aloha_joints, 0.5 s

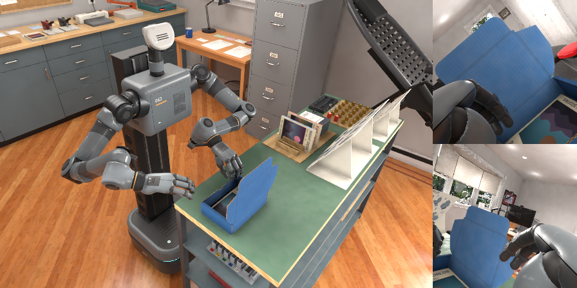R joints -6 51 26 126 96 -61 -5, 508 -295 1054, 25 57 -78, 79 35 50, 62, tips 17 7 123, 27 86 125, 6 86 124, -16 86 121. L joints 51 30 -69 121 -1 -92 79, 525 -59 971, 39 -3 -92, -91 11 -39, 29, tips 17 -23 124, 25 -69 125, 6 -69 125, -15 -69 121. Torso joints 622. Base. Camera 1074 -770 1786, -53 61 -59, 75 67 1
[0.887, 0.532, -1.198, 2.110, -0.020, -1.599, 1.384, 0.30, 0.017, -0.023, 0.124, 0.025, -0.069, 0.125, 0.006, -0.069, 0.125, -0.015, -0.069, 0.121, -0.098, 0.885, 0.451, 2.202, 1.681, -1.062, -0.087, 0.65, 0.017, 0.007, 0.123, 0.027, 0.086, 0.125, 0.006, 0.086, 0.124, -0.016, 0.086, 0.121, 0.622, 0.000, 0.000, 0.000]

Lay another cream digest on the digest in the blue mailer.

[0.719, 1.203, -0.847, 2.405, 0.568, -1.020, 0.915, 0.30, 0.017, -0.024, 0.124, 0.026, -0.068, 0.125, 0.006, -0.069, 0.125, -0.015, -0.069, 0.121, -0.097, 0.886, 0.450, 2.203, 1.680, -1.062, -0.085, 0.65, 0.017, 0.007, 0.123, 0.027, 0.085, 0.125, 0.006, 0.085, 0.125, -0.016, 0.086, 0.121, 0.621, 0.000, 0.000, 0.000]
